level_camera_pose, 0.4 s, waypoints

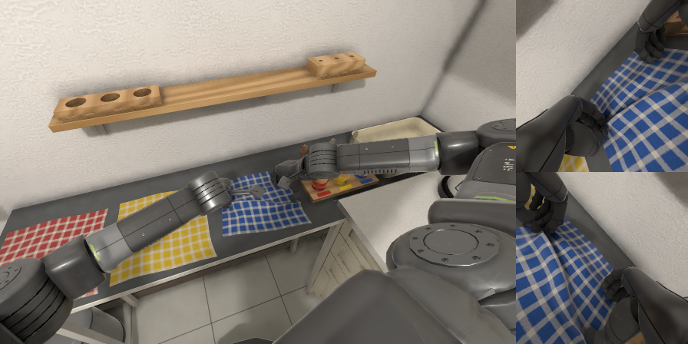R 83 560 459, 1 100 -1, -57 2 82, 62, tips 15 7 123, 21 89 122, 4 78 124, -13 80 122, -28 80 110. L -94 559 400, 0 100 1, 7 1 -100, 0, tips 17 -52 119, 21 -65 125, 4 -58 125, -13 -58 122, -27 -60 109. Base. Head -34 46. Camera 574, 0 72 70, 100 0 0
R521640365501600499443502582062t500500500i500500500m500500500r500500500l500500500 L476640350500600501507501400000t500500500i500500500m500500500r500500500l500500500 B500500500 E500500

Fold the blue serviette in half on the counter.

R521641365502600498443502582026t501529498i500480502m500494500r500496500l501498499 L476640350500600500508500400000t502482490i499514495m500509496 E499499
